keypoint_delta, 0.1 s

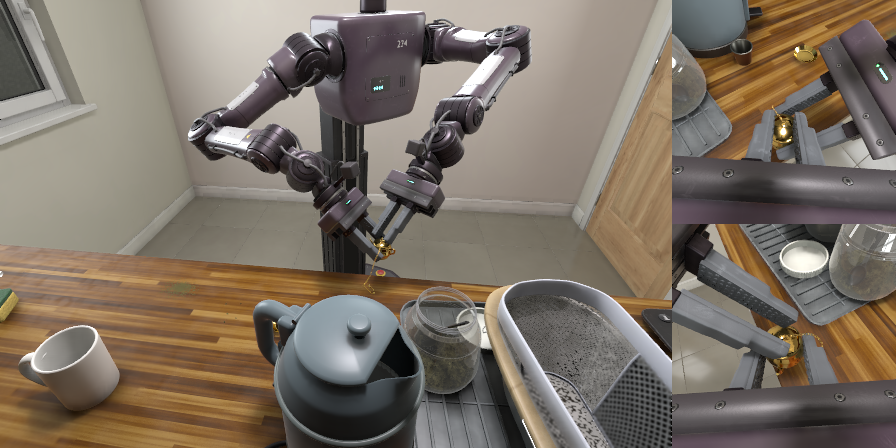R 74 411 543, 69 62 -39, -49 0 -87, 35. L 80 378 545, -58 61 -54, -68 0 74, 18. Camera 495, -2 54 84, 100 3 0

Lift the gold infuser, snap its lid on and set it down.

R499501500484499470518500531 L501497501503500496497500502
